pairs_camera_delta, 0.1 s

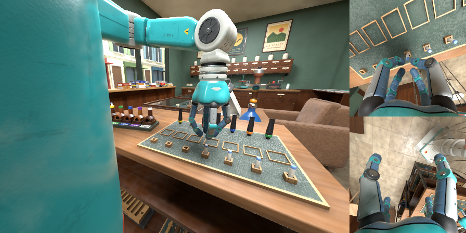R 382 -1 -218, 0 96 29, -53 -25 81, 126, tips 0 -73 123, 72 0 123, 0 72 123, -72 0 123. L 84 40 300, 0 96 29, 100 3 -9, 20, tips 0 17 123, 16 0 123, 0 -17 123, -17 0 123. Base. Head 58 16. Camera 1065, 0 -96 -28

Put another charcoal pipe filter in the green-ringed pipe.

R: position x=+0 y=+0 z=+0 | L: position x=+0 y=+3 z=+1 grip=-1 thumb thumb_x=+0 thumb_y=+0 thumb_z=+0 index index_x=+0 index_y=+0 index_z=+0 middle middle_x=+0 middle_y=+0 middle_z=+0 ring ring_x=+0 ring_y=+0 ring_z=+0 | base forward=+0 left=+0 turn_left=+0.0
